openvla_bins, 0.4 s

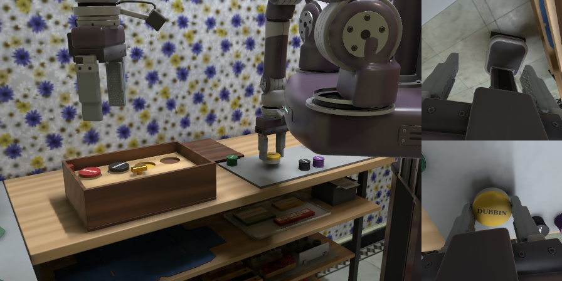R 190 43 1336, 1 96 29, 86 -16 48, 55. L -168 -56 684, 1 96 29, 14 -29 95, 94. Camera 484, -1 -96 -29

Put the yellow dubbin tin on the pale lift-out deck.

70 94 93 128 104 121 110 128 128 128 128 128 128 255
